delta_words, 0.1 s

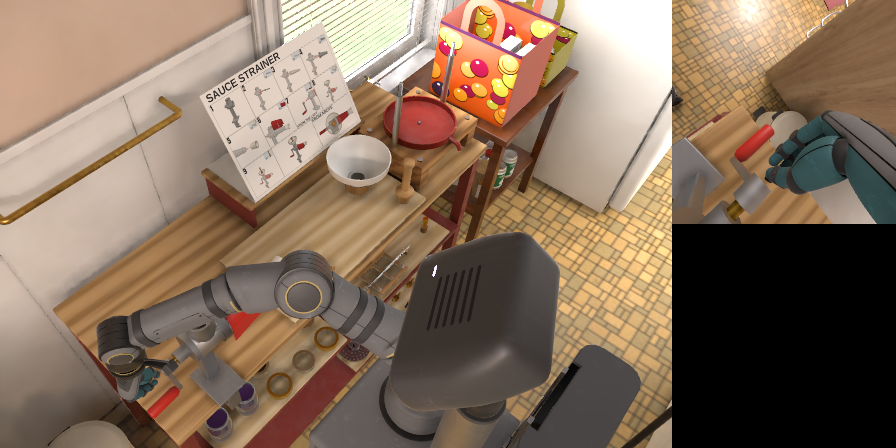R -346 1051 462, 24 81 54, -55 57 -61, 2, tips 13 32 104, 17 46 105, 3 47 105. Base. Camera 1220, 0 78 63, 100 -1 0

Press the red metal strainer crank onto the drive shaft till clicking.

R right 6 up 1 away 6 tipaway 0 close 1t500500500i500500500m500500500 B500500500
